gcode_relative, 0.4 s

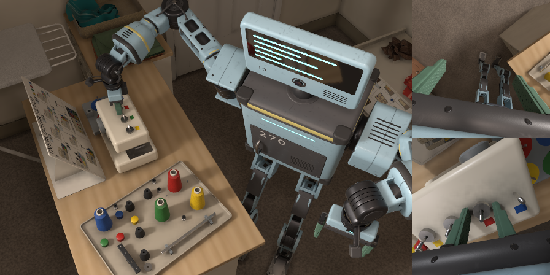R 179 -639 215, 0 1 -100, -75 -67 0, 36. L 388 254 406, 1 -1 -100, 7 -100 1, 110. Base. Camera 961 176 1430, -54 -30 -79, -50 87 1

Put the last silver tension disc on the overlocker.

T1 G91 G1 X-0.5 Y-0.2 Z13.9 A0.0 B0.0 C0.0 S42.0
